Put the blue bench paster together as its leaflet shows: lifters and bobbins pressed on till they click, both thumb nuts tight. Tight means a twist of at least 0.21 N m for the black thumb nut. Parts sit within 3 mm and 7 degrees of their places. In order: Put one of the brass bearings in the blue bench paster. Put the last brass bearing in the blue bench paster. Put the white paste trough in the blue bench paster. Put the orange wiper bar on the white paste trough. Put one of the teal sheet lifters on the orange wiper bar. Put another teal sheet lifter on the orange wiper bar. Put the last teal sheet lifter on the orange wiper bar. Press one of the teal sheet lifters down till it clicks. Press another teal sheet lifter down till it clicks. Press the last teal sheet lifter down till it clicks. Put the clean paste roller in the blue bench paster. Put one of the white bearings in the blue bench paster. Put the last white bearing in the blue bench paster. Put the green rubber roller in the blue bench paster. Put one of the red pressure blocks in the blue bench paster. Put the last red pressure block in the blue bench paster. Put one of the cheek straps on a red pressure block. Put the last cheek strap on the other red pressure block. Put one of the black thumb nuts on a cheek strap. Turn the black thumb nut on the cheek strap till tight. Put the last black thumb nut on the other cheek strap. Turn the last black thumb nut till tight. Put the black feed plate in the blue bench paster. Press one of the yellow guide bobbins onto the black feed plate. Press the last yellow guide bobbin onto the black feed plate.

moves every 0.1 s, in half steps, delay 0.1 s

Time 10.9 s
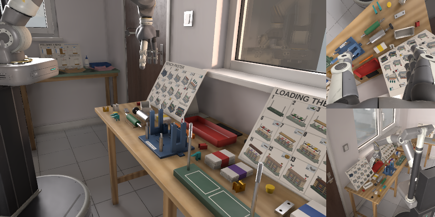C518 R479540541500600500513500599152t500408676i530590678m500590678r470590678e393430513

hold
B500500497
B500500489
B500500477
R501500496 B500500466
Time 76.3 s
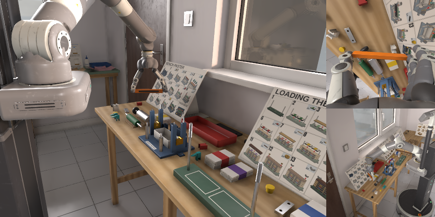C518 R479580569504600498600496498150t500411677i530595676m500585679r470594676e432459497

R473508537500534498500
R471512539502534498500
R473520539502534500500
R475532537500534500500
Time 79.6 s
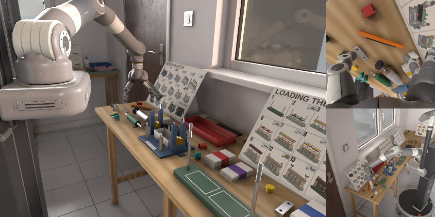C518 R465598576505599489599493484131t500421676i530624657m500575678r470624657e424479507

R483498476488458499500t500506499m500488500
R487502483488458499500t500507499m500487500
R490500492488458499500t500508500m500488500
R492502500486458497500t500509500m500488500
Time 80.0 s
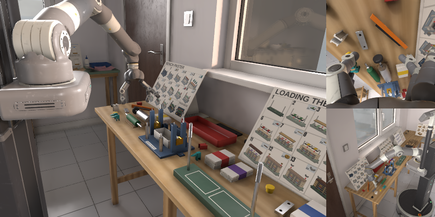C518 R461597572510598483598493519110t500428676i530625657m500561678r470624657e421477507

R494500507489458495500t500509500m500488500
R498500516489458493500t500509500m500488500
R503500523489458493500t500509500m500488500
R503502531491458494500t500510500m500488500
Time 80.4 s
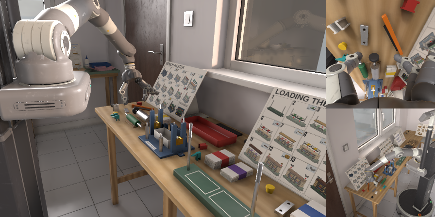C518 R461597574520596479586493550086t500437676i530625657m500547678r470624657e419480508

R506500536491458494500t500510500m500488500
R506500536492458492500t500510500m500488500
R507502534492462492500t500511500m500488500
R506504530493468494500t500512500m500489500
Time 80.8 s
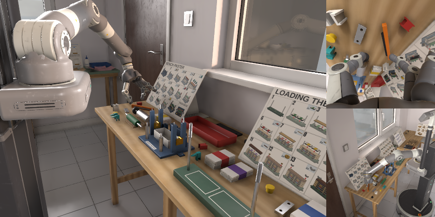C518 R462598582531593481565494576061t500448676i530625657m500533678r470625657e418487510

R505504524495474495500t500512500m500495500
R503506515499484496500t500512500m500496500
R501508506500492498500t500512500
R502506502t500512500
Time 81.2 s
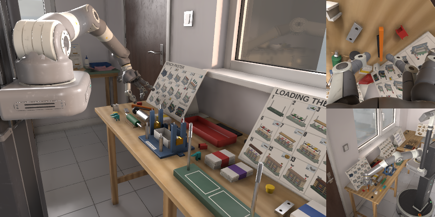C518 R463599587538591483551495586038t500463676i530625657m500524678r470625657e417493512

hold
R500500500500500500500t500504499i500499501m500492498r500499501
Rt500503500i500500499m500499500r500500499
Rt500504499i500499500m500495499r500499500
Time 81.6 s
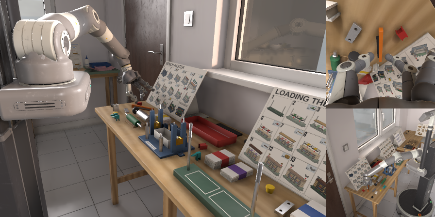C518 R464600587538591483550495586027t500470676i530625657m500520677r470624657e417493512

Rt500511497i500497503m500489496r500497503
Rt500501500i500503497m500501500r500503497
Rt500501501m500506502
R500502500
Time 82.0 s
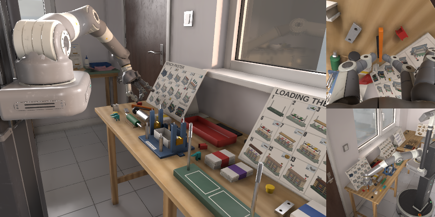C518 R464600587538591483550495586017t500476675i530622660m500516676r470622660e417493512

R502514498500496500500t500499501m500505501
R506526499500492500500
R504534499
R500538498
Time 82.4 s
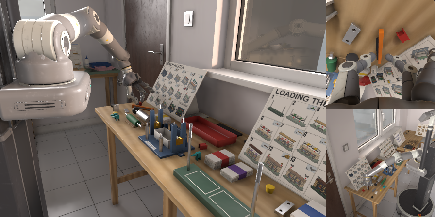C518 R464605587538591485547495588025t500474676i530625657m500523678r470624657e417496512

R500530500
R500520500t500504500m500496500
R500510498t500505500
Rt500505500m500496500
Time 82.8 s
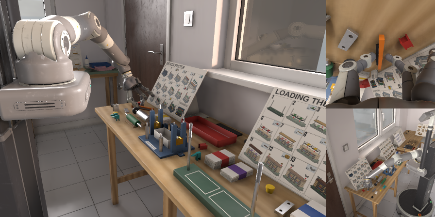C518 R464609587538591485547495588023t500476676i530625657m500522678r470625657e418499513

R500500500t500505500m500495500
Rt500505500
Rt500505500m500496500
Rt500502500m500495500
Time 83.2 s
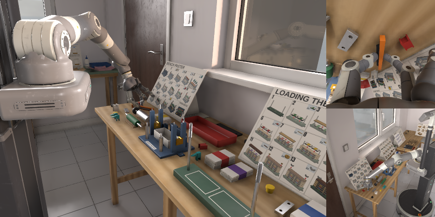C518 R464610587538591485547494588012t500482676i530625657m500517678r470625657e418499513

Rt500504499i500499501m500494498r500499501
Rt500505498i500496504m500492497r500495504
Rt500508497i500494505m500490496r500494505
Rt500509497i500493506m500489496r500493505
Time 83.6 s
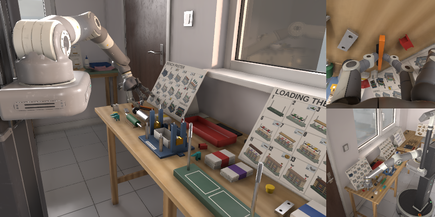C518 R464609587538591485547495588008t500483676i530623658m500514678r470623658e418499513

R500492500t500509497m500488496r500494505
R500482500i500493505m500487495r500494504
R500472500t500509496m500486494r500495504
R500470498t500510496i500493505m500485494r500493505
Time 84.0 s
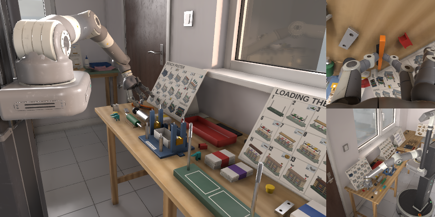C518 R464607587538591485547495588007t500484676i530615665m500514678r470615664e418498512

R500474498t500511496i500492505m500484493r500493505
R500482500i500492505r500492505
R500490500i500492505r500492505
Ri500492505r500492505
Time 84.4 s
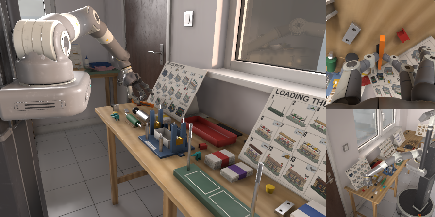C518 R464602587538591485547495588007t500484676i530605671m500514678r470606670e417494512

Ri500493504r500492504
Rr500492504
R500496500
R500480500
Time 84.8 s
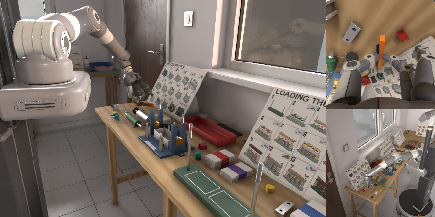C518 R464602587538591485547495588007t500484676i530599675m500514678r470598675e417494512

R500460500i500498501r500498501
R500430500
R501410496
R505398487500502500500t500512495m500482492
